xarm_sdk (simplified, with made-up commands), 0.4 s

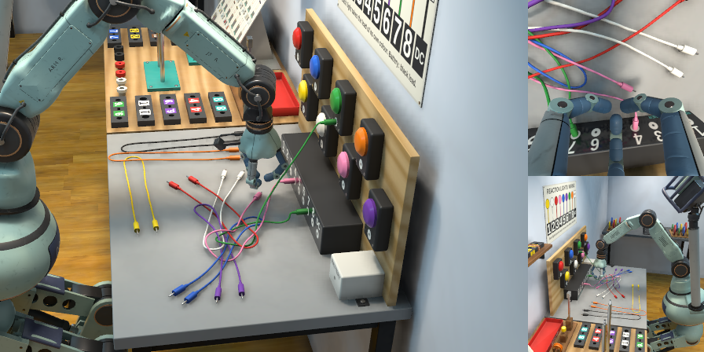R 509 -25 67, 7 10 -99, 53 84 12, 15, tips 0 -15 133, 13 7 133, -13 8 133. Base. Camera 202 -1495 988, 18 84 -52, 98 -19 4
arm.set_servo_cartesian([509.3, -25.3, 66.8, 172.9, 0.2, 147.5])
arm.set_gripper_position(88)
arm.move_thumb(0.0, -15.4, 132.7)
arm.move_index(13.3, 7.4, 132.7)
arm.move_middle(-13.2, 7.7, 132.5)
base.move(0.0, 0.0, 0.0)

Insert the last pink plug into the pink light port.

arm.set_servo_cartesian([509.6, -24.9, 50.8, 172.9, 0.2, 147.5])
arm.set_gripper_position(28)
arm.move_thumb(0.0, -10.4, 132.8)
arm.move_index(9.3, 5.4, 132.7)
arm.move_middle(-9.2, 4.7, 132.5)
